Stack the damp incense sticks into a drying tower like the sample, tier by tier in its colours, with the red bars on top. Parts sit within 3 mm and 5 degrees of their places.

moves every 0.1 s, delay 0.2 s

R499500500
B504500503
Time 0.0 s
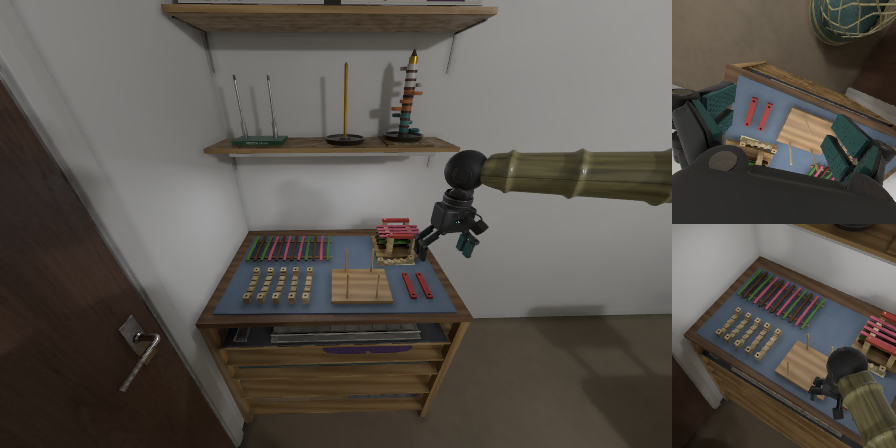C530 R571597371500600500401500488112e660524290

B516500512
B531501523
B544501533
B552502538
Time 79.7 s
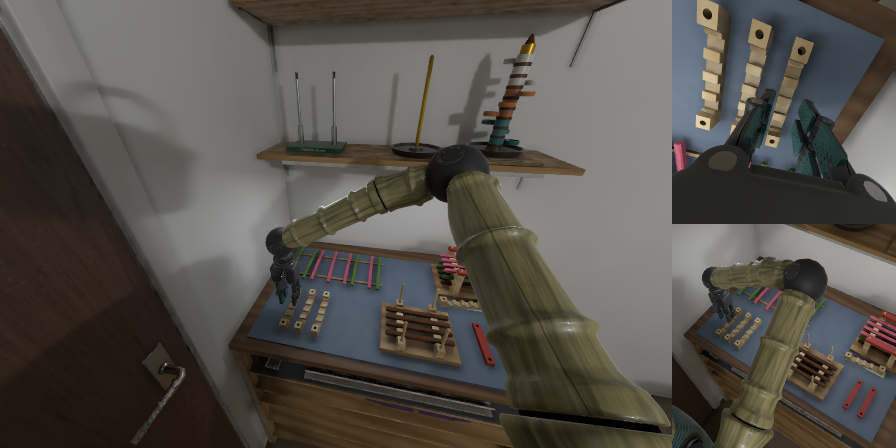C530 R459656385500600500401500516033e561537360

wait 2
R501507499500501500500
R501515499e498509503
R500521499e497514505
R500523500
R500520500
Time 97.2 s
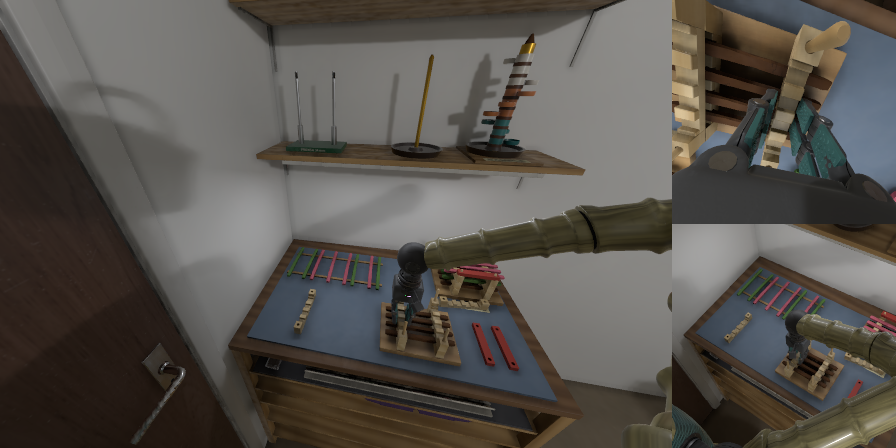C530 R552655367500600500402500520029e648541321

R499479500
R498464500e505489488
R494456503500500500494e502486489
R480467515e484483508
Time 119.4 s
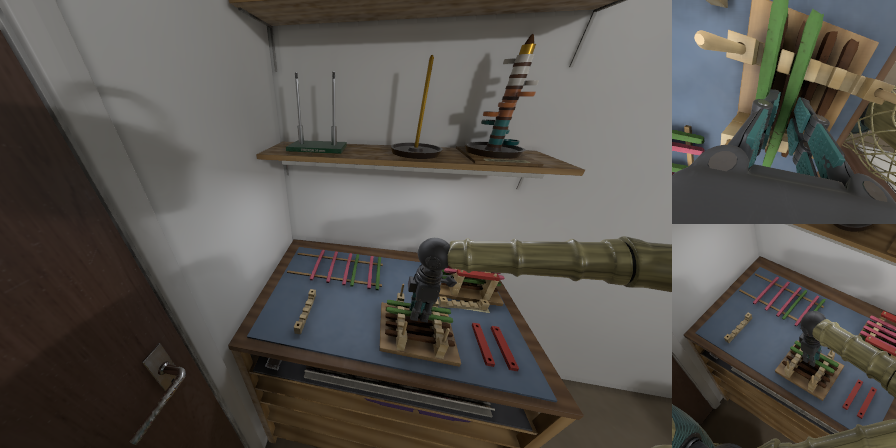C530 R566652368500600500480500402023e664559307

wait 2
R499490500
R499479500500501500500
R499466500500505500500e502492493
R497458502500511500504e501490494
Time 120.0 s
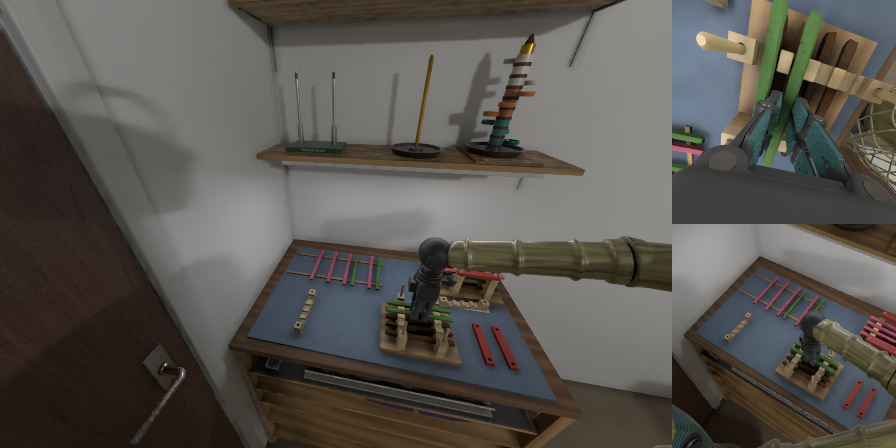C530 R566651368500600500480499402018e664559307

R492458510500516499500
R485463520500518499500
R478474529500519500500
R474484534500519500500e473482530
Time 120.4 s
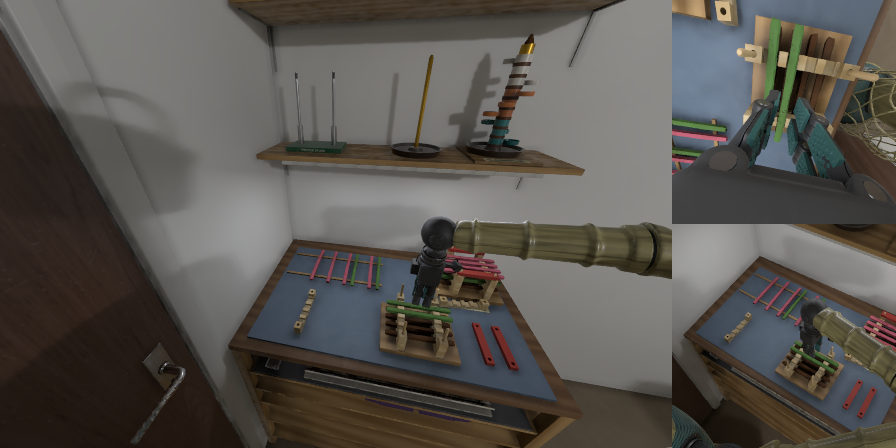C530 R564634370500600500466500406021e664553306

R473493537500520500500e469485534
R473500539500520500500e467487534
R472504539501519500500e466490533
R472507538501519500500e466494532
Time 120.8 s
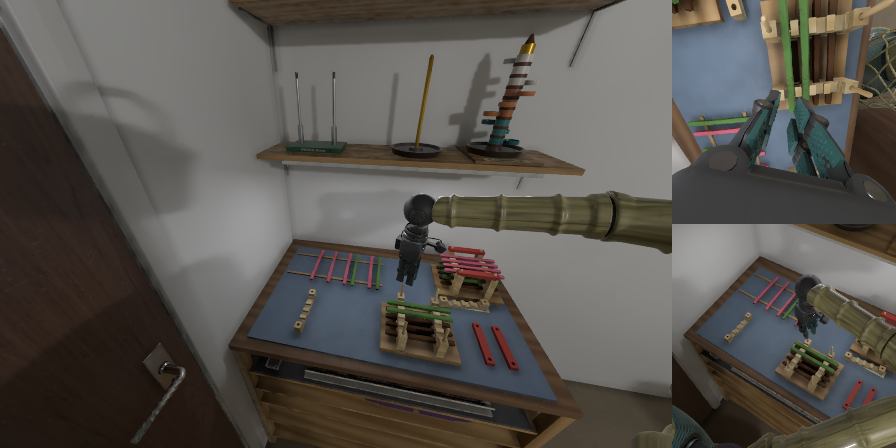C530 R554627384500600499440500420022e652545318

R473510538501520500500e466496531
R473513537501520500500e465499530
R474515537501519500500e465502529
R474517536501519500500e465504527
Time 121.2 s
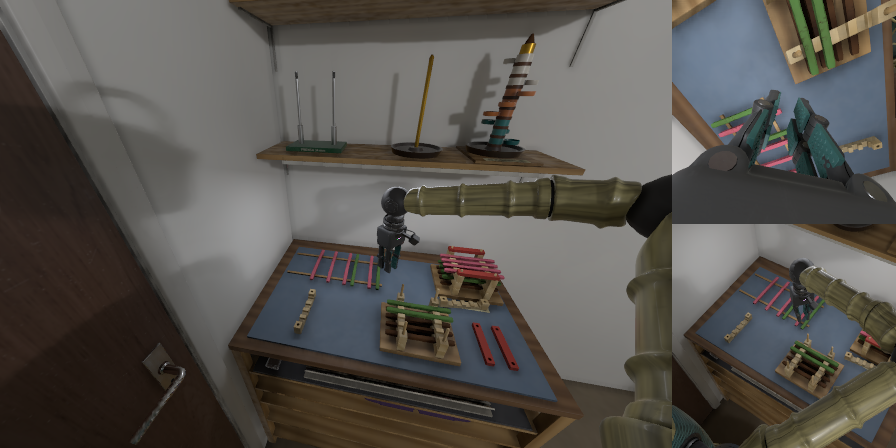C530 R542629401500600499420500441022e637541332

R475519535501520500500e465506526
R475522535501520500500e465509525
R476525534501520500500e465511524
R478527532501519500500e466514522
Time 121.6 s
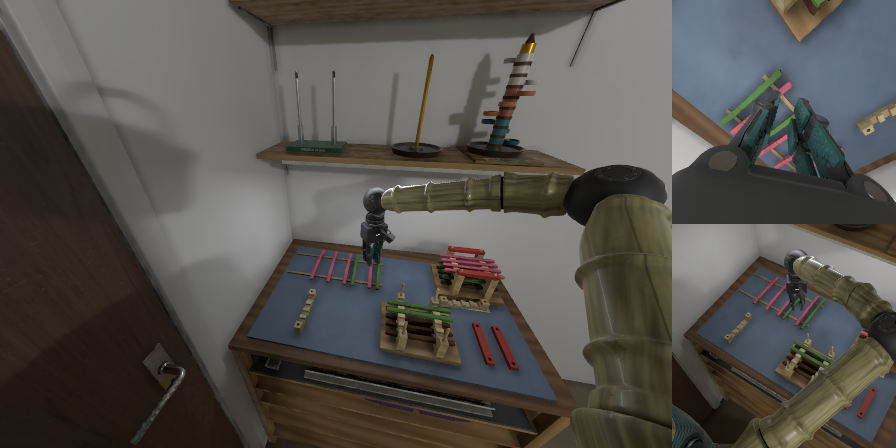C530 R531636416501600499406500466022e621543344

R482528526502519500500e472514518
R487528518502519500500e478513514
R494524510501519500500e487510508
R499519503501517501500
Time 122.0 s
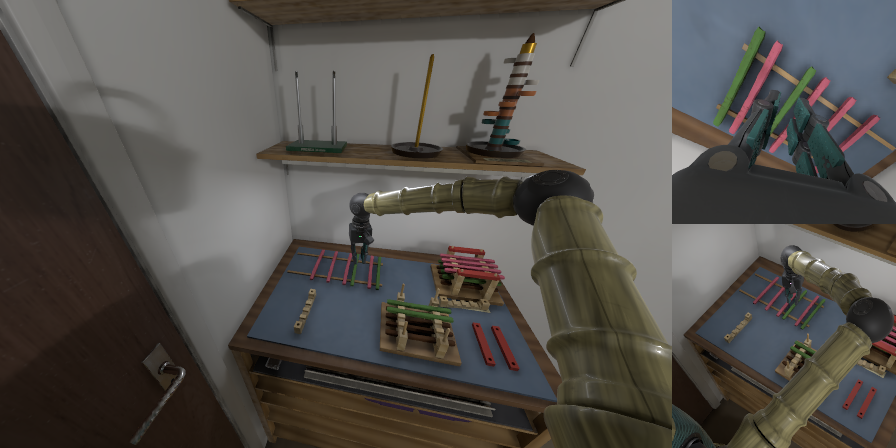C530 R521648429500600499400500495022e606548354

R500512500501511501500
R500507499501505500500
hold
hold
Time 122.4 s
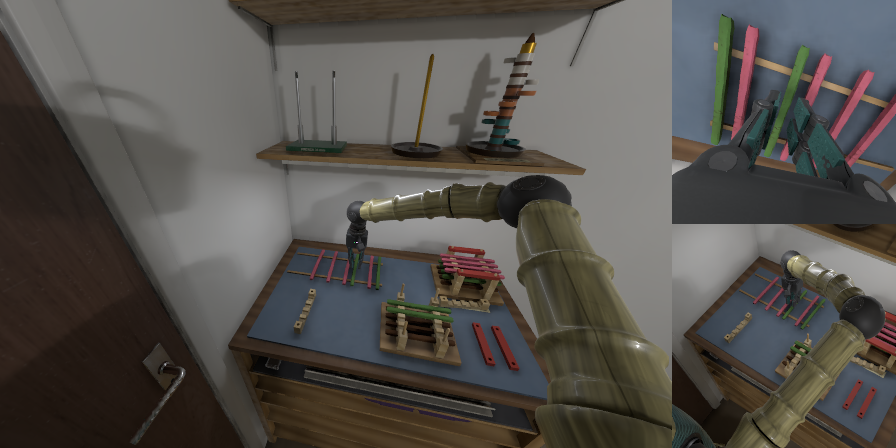C530 R519656432500600500402500518021e602551356

R500500500500500500500
hold
hold
hold
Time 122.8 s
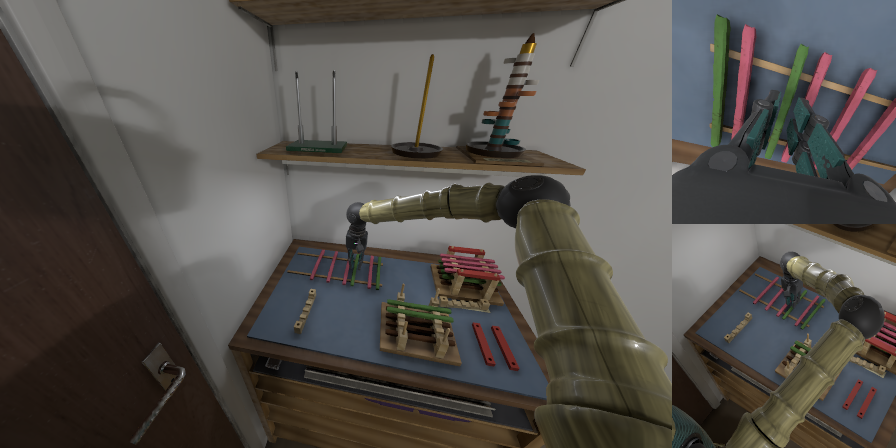C530 R519657432500600500402500520022e602551356

R500503505
R500508510
R501514513
R502517512
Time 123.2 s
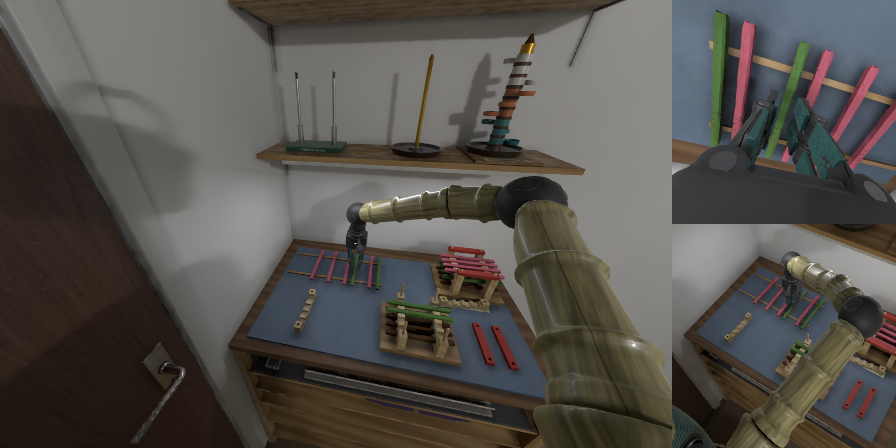C530 R519658433500600500402500520022e601552357

R501515507e497512504
R500512502
R500507500
R499505499
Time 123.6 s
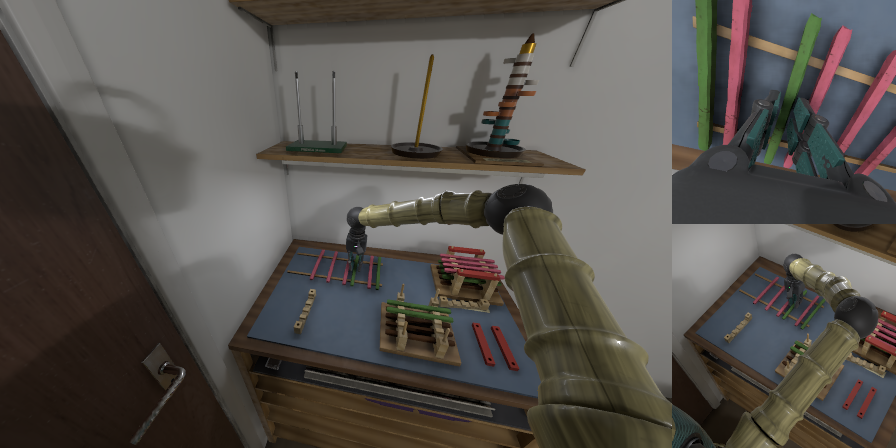C530 R520665437500600500402500520021e598557359

R499503499
hold
hold
R500499500500500500490
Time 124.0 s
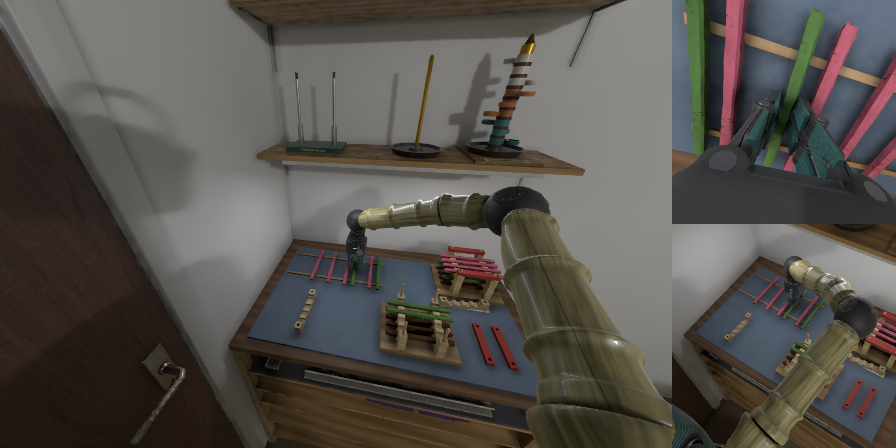C530 R520667437500600500402500520022e598558359

hold
hold
hold
hold
hold
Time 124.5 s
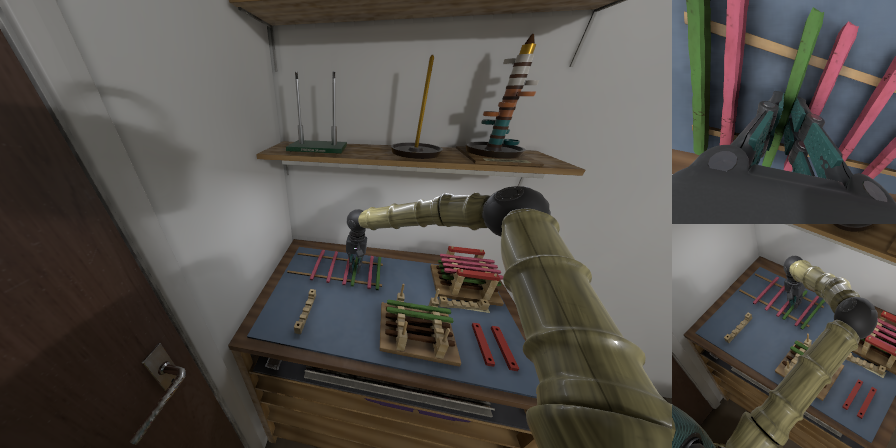C530 R520667437500600500402500520013e598558359

R499490500
R500478499500499500500
R501463497500495500500e508485494
R502454494500490500500e512481491
R506452488500485500500e517477487
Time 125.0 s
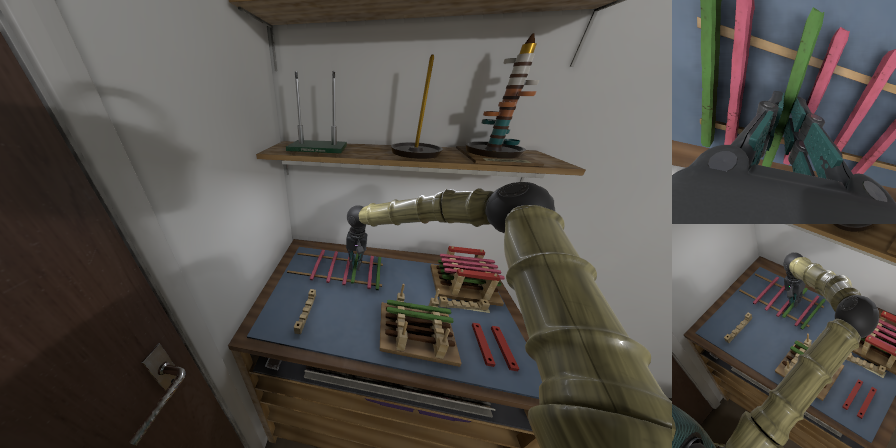C530 R520661437500600500402500518013e599556358

R510454481500481500500e523476483
R515459473499480500500e529480480
R519465467499480500500e533483478
R521472463499480500500e537487475
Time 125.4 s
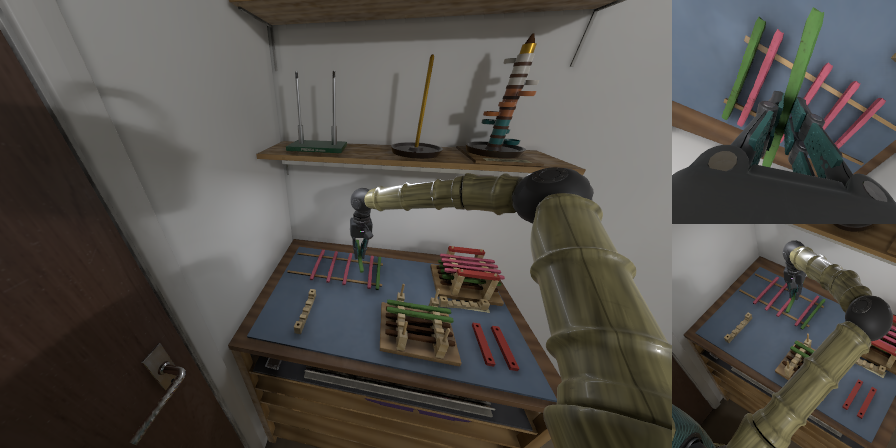C530 R523641431500600501400500495013e607546353

R522477460499480500500e538491474
R524482457499480499500e539494472
R524486456499480499500e537496472
R524490455499480500500e537498470
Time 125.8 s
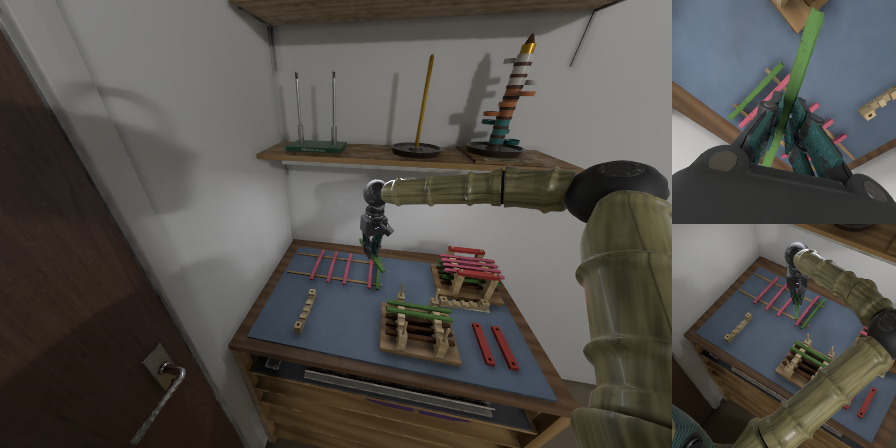C530 R533629415499600501406500466013e622540342

R525492455499480500500e537502469
R526494455499481500500e537508469
R525497455499481500500e536509468
R525499455499480499500e534509467
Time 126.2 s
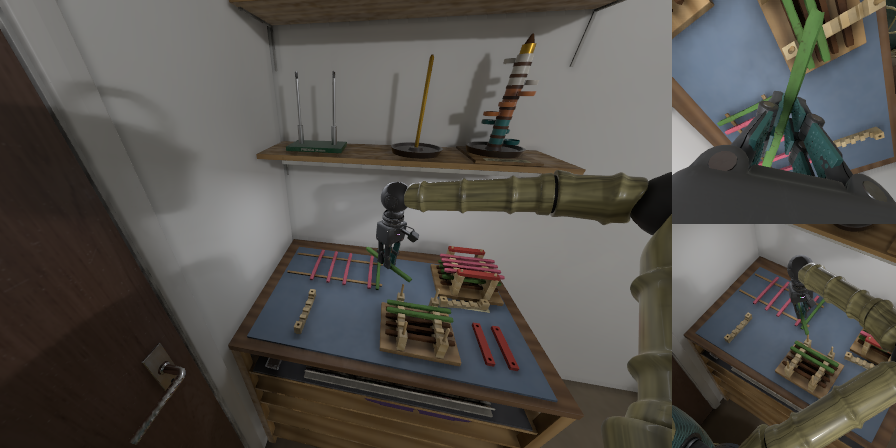C530 R544624396500600501420500440013e639539330

R525501454499480499500e532513467
R525503454499480500500e532517465
R524505456499480500500e531519465
R521506461499480500500e525519469
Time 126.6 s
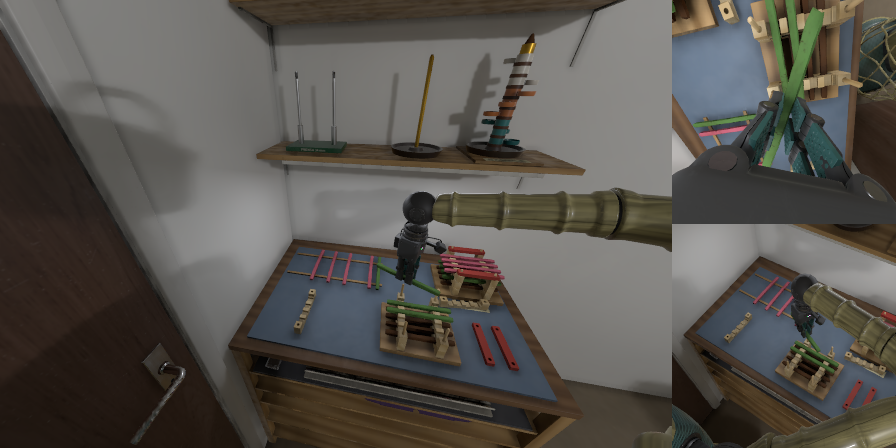C530 R555624377500600501441501419013e654544315

R518508468499481499500e521519474
R511511480499482499500
R504513491499483500500
R500511498499489500500
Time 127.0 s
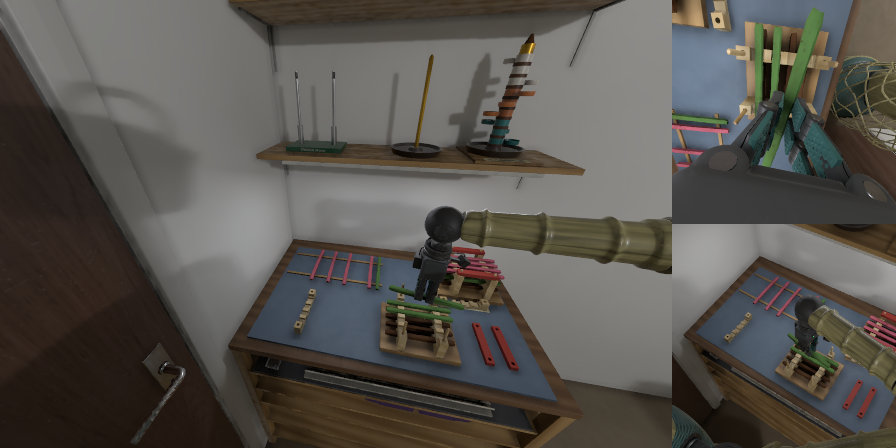C530 R564627362500600501466501406013e666552301

R499508499499494499500
hold
hold
hold
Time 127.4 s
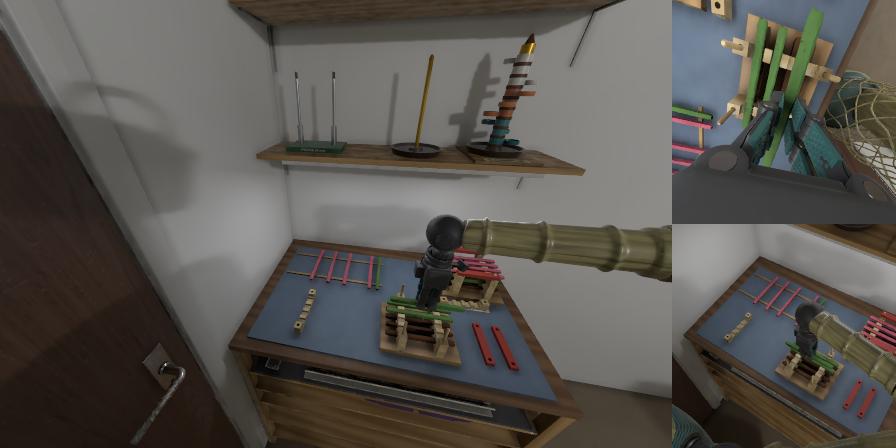C530 R564631361500600500481500402013e667555300

hold
R499507501
R499516501
R500527500
R500535500
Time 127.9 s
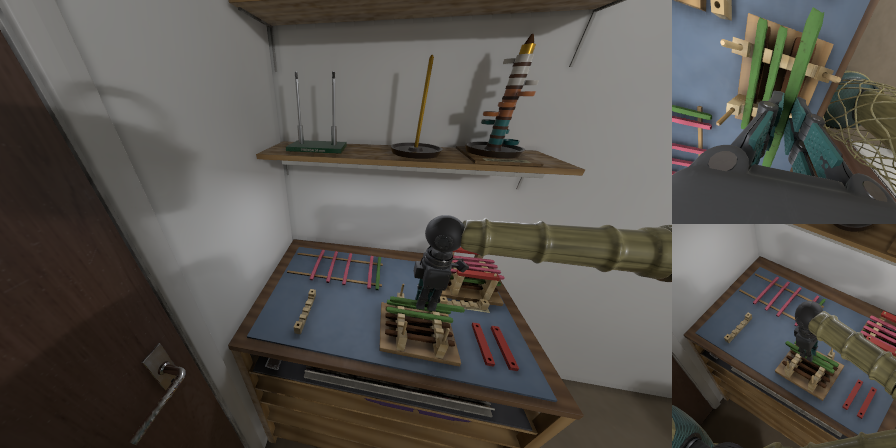C530 R564632361500600500481500402013e667555301

R500534500e500512506
R499526500
R499518499
R499512500
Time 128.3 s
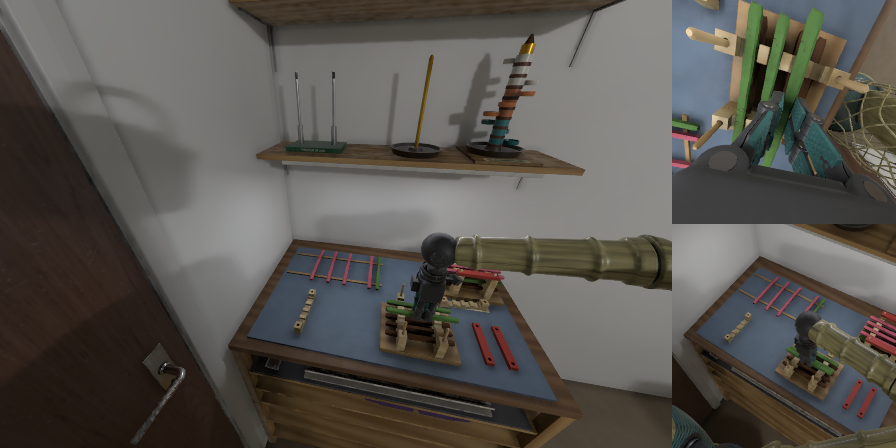C530 R564645361500600500481500402013e666558303

R500508500
R500505500
hold
hold
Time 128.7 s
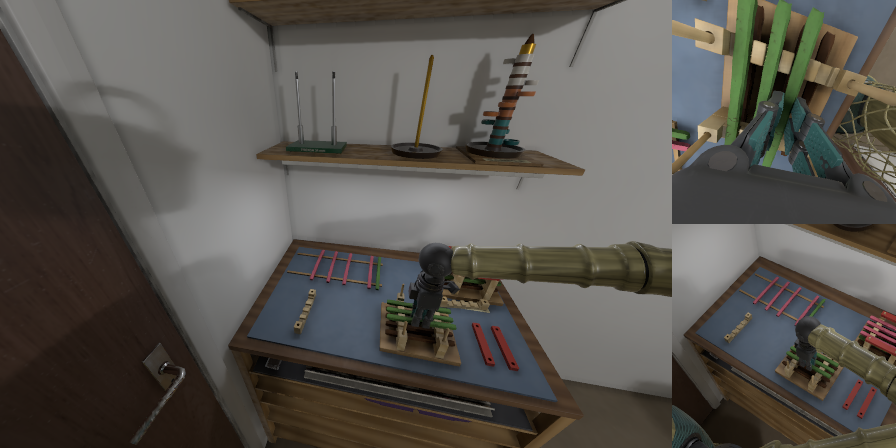C530 R564652361500600500481500402013e666560305

hold
R499500500500500500504
hold
hold
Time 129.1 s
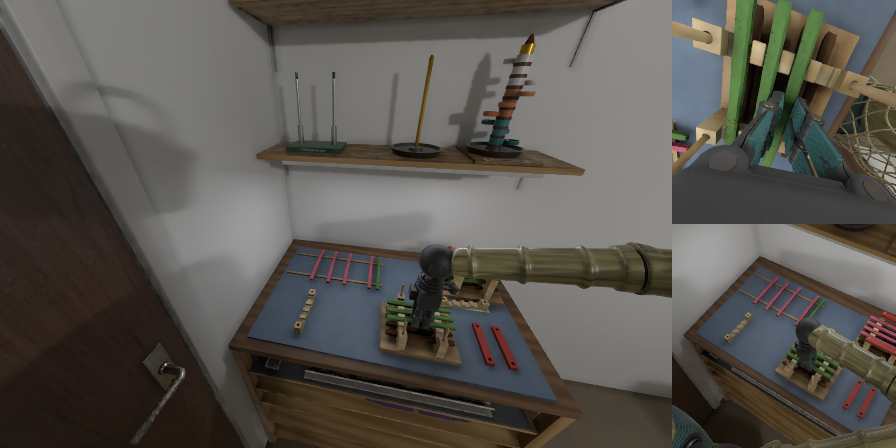C530 R564652361500600500481500402014e666560305

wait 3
R499490500
R499479501500502500500
R498469505500506500500
R496463509500511500505e498489499
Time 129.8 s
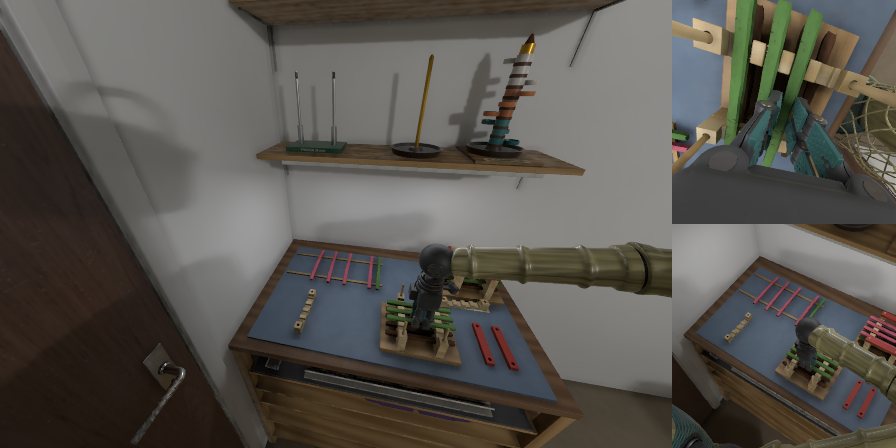C530 R564651361500600500481500402017e666559305

R494462517500515500500
R493467523500518500500
R491473530500519500500
R489479535500520500500
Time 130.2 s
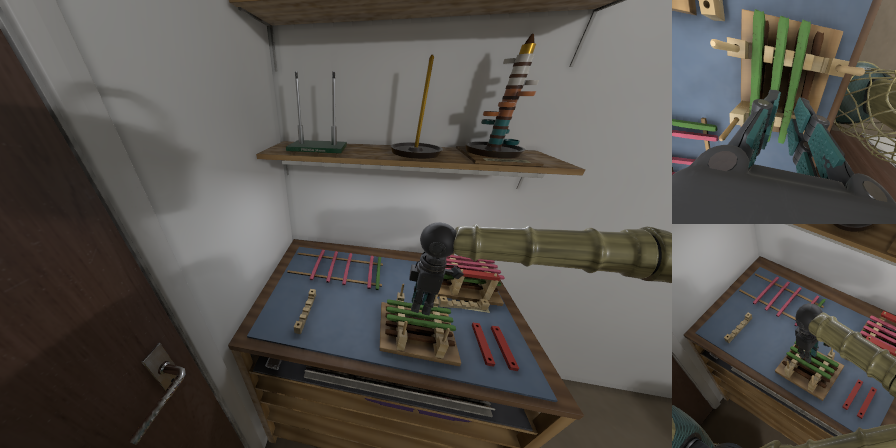C530 R563636365500600500466500406022e665554305

R488486538500520500500e479487524
R488492540500520500500e478490525
R489498540500519500500e477490525
R488502541501519500500e476493526
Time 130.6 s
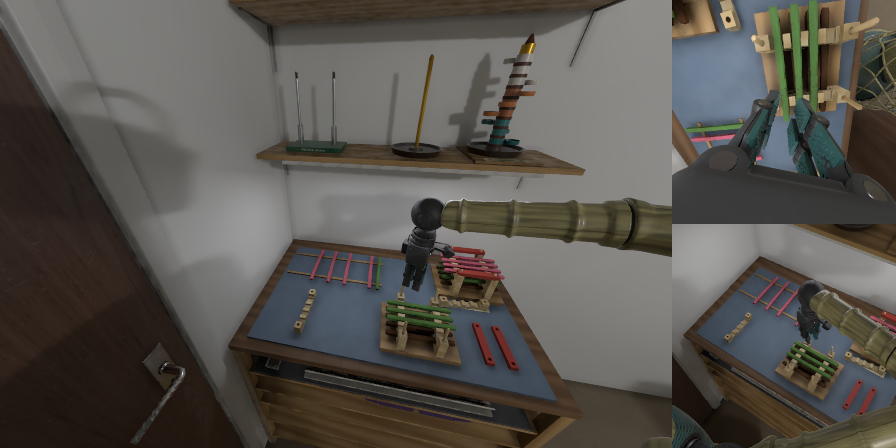C530 R559627380500600500440500420022e657547313

R488507539501519500500e476497526
R488510539501520500500e475499526
R489513538501520499500e474499525
R489517538501519499500e474501525
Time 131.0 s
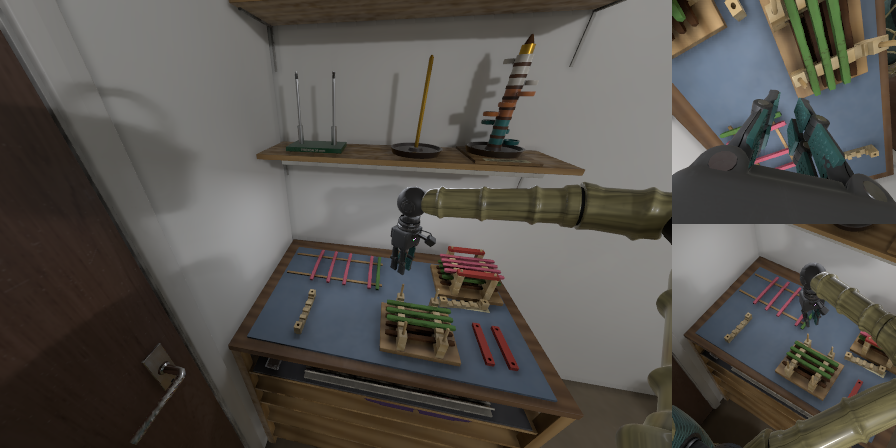C530 R553628397500600499420499440022e646544324

R489520536501519500500e475505524
R490523534501520500500e476508523
R491528531501520500500
R492531527501519500500
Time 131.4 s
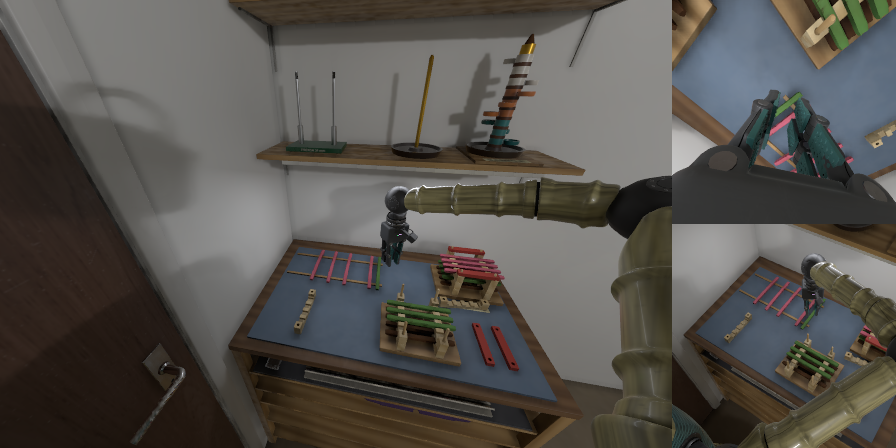C530 R548635413500600499406500466022e635545335

R494533520501519500500
R496532513501519500500e488513512
R499525506502518500500e495512507
R501518501501517500500
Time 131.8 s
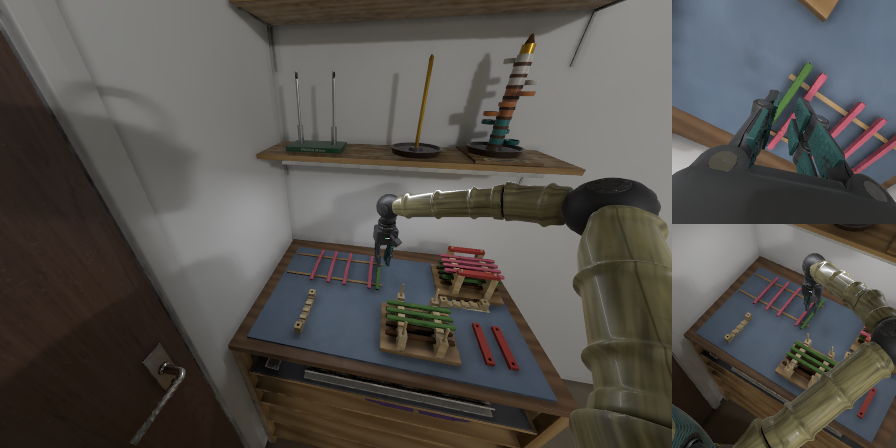C530 R545647425500600499400500495022e625549344

R500511499501511500500
R499507499501505500500
R499503499500502500500
R500501499
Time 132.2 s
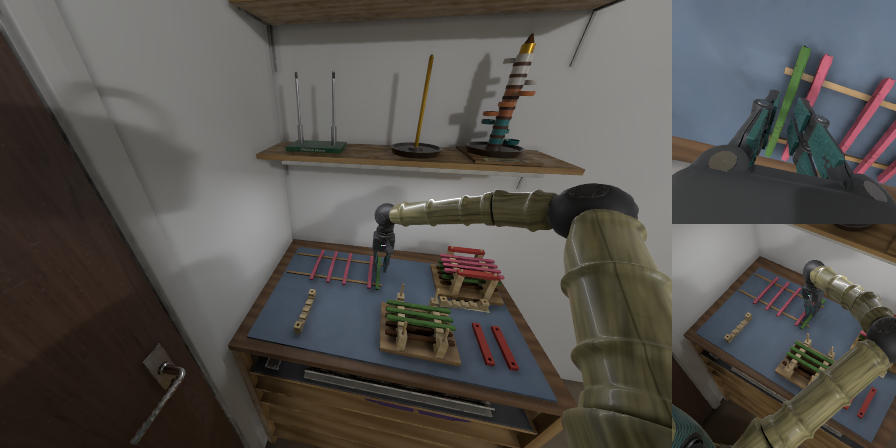C530 R544656427500600500402500519022e622552346

hold
hold
R499504505
R499508510500501500500
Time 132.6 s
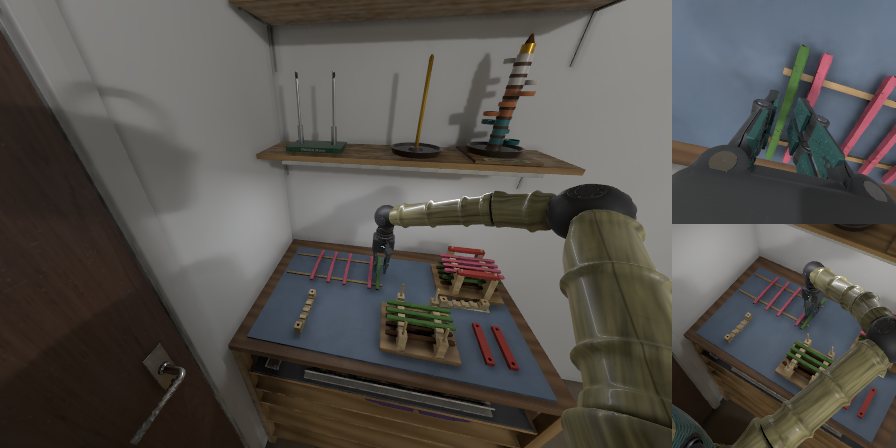C530 R544657427500600500402500521022e622552346

R500514512
R501517511
R502515507e497510504
R501512502e500509502
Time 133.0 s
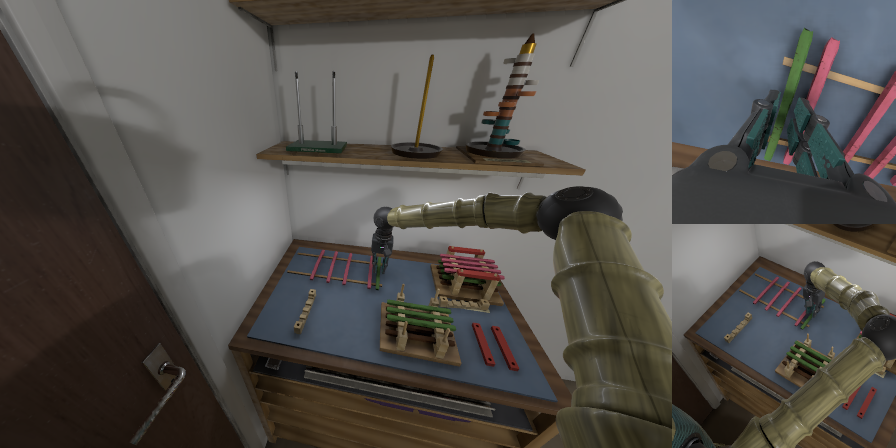C530 R544661431500600499402500521022e620554348

R500508500
R499505500
hold
hold
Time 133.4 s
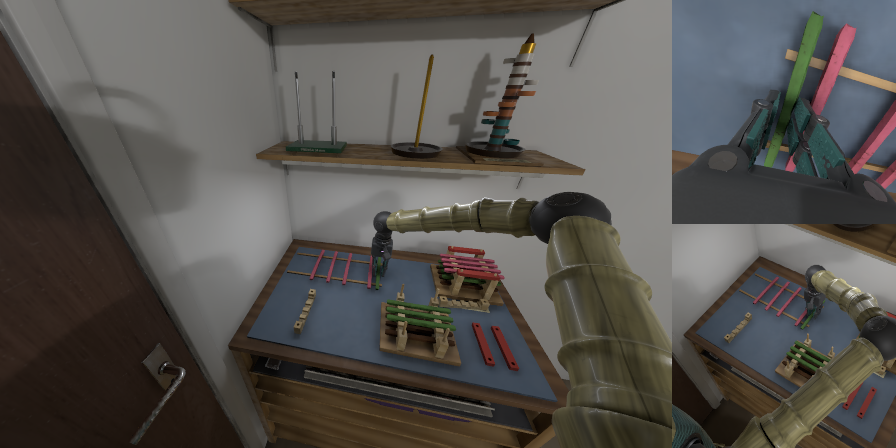C530 R545666432500600500402500521022e618558350

R500500499500500500490
hold
hold
hold
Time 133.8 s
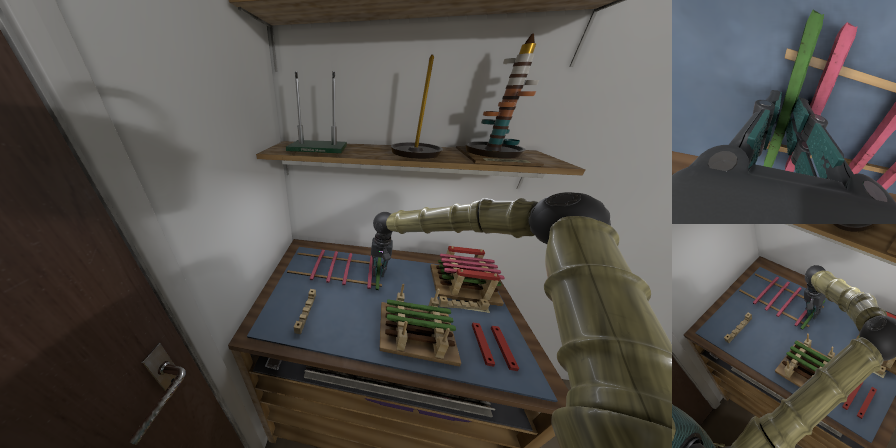C530 R545667432500600500402500521013e618558350

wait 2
R499489500
R499478500500499500500
R500463499501494500500e506485493
R500453497500489500500e509483490
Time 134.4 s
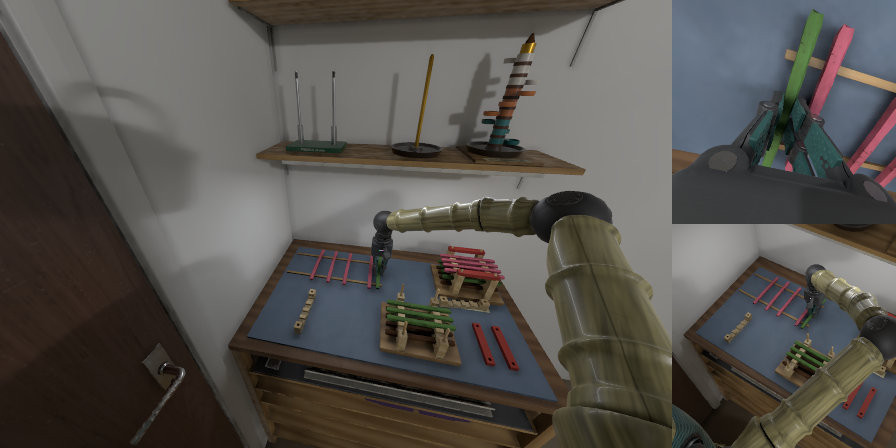C530 R545664432500600500402500521013e618557350

R502450490500485500500e513479486
R503452482500481500500e517480483
R505456473500480500500e522482479
R506460467499480500500e524484477
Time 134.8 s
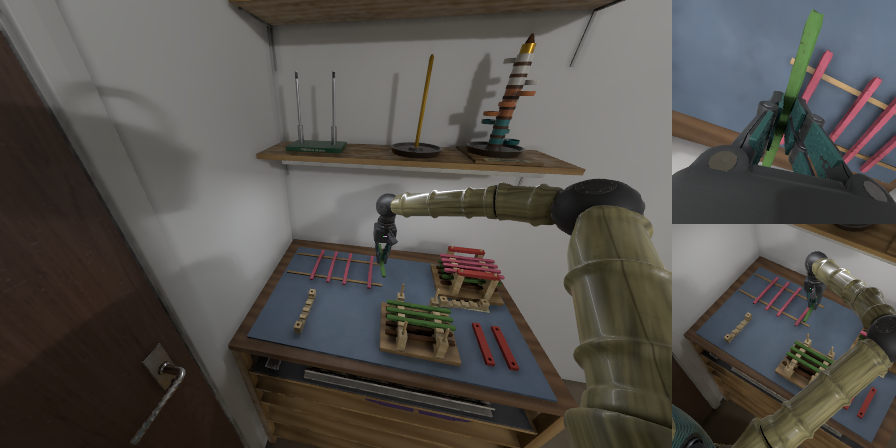C530 R546645429500600501400500503013e623550345

R508464463499480500500e525487476
R508466461499480499500e526489474
R508469459499481499500e527492473
R508471457499480500500e527494472
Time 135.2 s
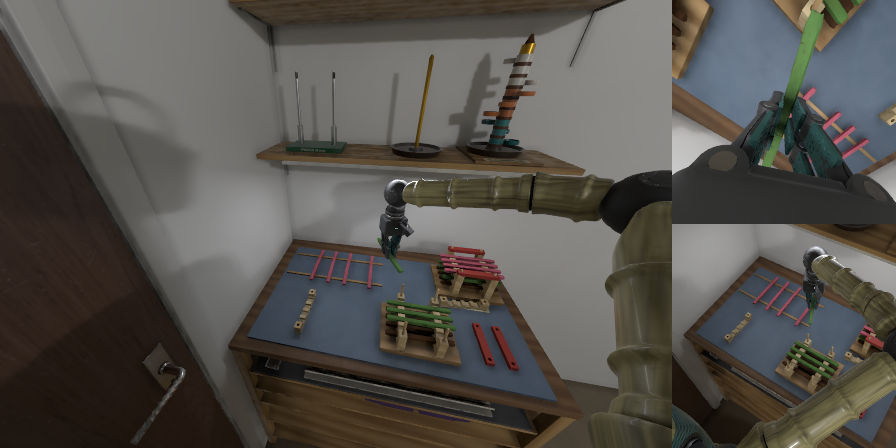C530 R549628415500600501404500474013e633542335

R509473456499480500500e527496471
R509476455499480500500e526498471
R509479453499480500500e526502471
R509482452499481499500e525503471
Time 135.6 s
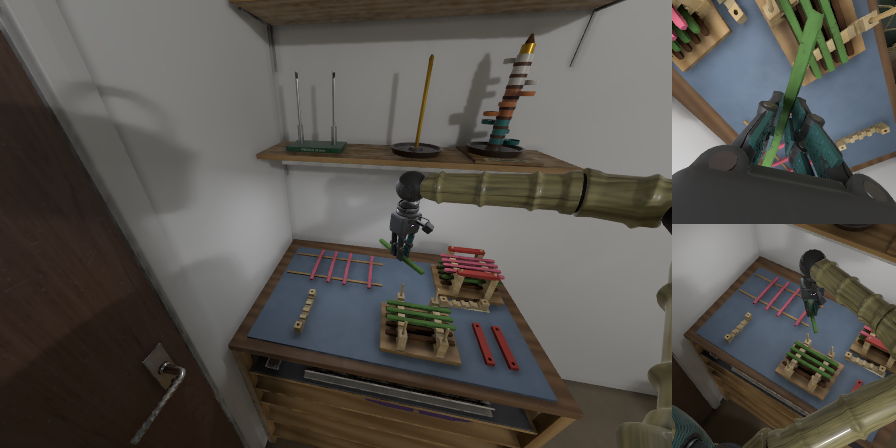C530 R553616397500600501415500447013e645540323

R510486451499481499500e526507470
R510491449499480500500e525510470
R510500450498480500500e524515472
R510509452499480500500
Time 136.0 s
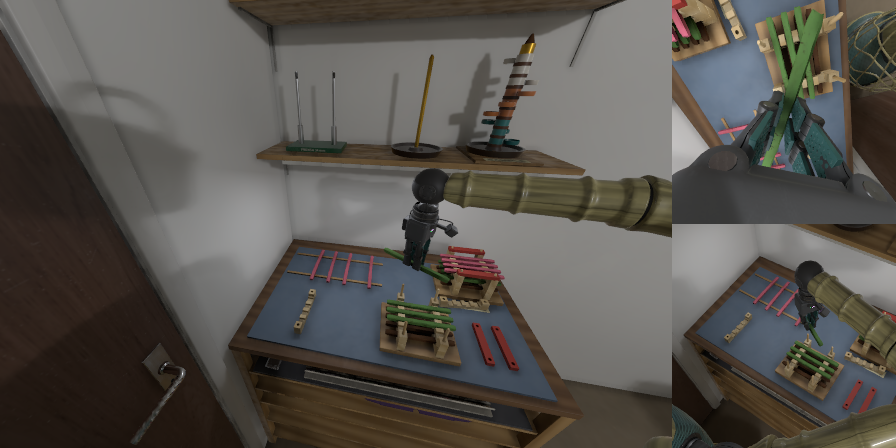C530 R558609377500600501434501425013e657541310

R509523458499480500500
R507533466499480500500
R504538479499481499500
R501535490499483499500
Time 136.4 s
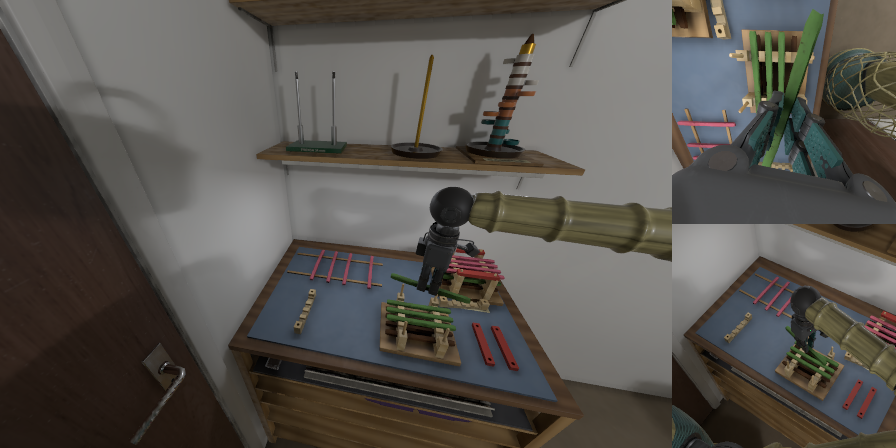C530 R562615358499600501459501409013e667549299

R499527496499488500500e501512503
R499518499499494500500
R500511500500498500500
R499506500
